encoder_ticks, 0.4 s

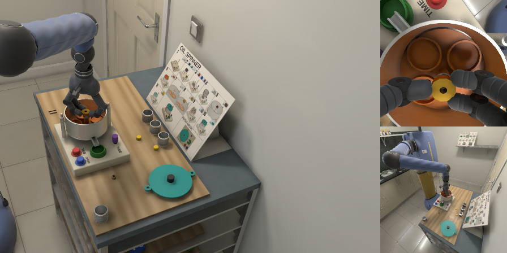R joints 92 32 -111 107 -71 -3 8, 693 -122 138, -2 0 -100, -92 39 2, 18, tips 0 -24 158, 15 17 160, -15 16 160. Torso joints 895. Base. Camera 807 -1327 1141, 17 74 -65, 98 -14 11
3097,2408,783,3270,1246,2010,2139,18,0,-24,158,15,17,160,-15,16,160,895,0,0,2048

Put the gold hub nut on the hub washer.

3066,2420,829,3268,1215,1990,2658,3,0,-18,156,15,12,158,-15,11,158,892,0,0,2048
